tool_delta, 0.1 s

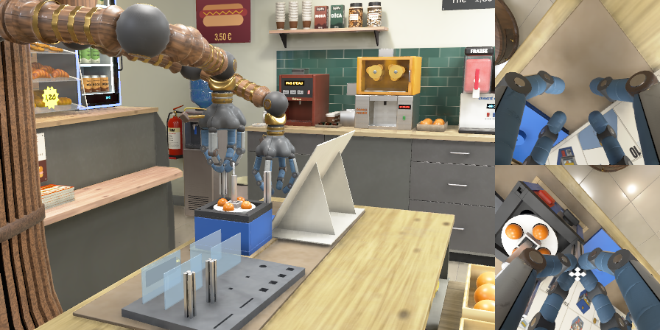R -72 281 1521, -1 100 0, 41 0 91, 10, tips 0 -15 177, 15 0 177, 0 15 177, -15 0 178. L 91 406 1797, 0 100 0, 41 1 91, 54, tips 0 36 179, 37 0 179, 0 -37 179, -36 0 179. Base. Camera 493, 0 18 98, 100 1 0

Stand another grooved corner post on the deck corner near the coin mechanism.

R500500505500500500490t500515491i479500487m500479487r522499486 L500500500500500500501t500501500i501500499m500500500r500500500 B500500500
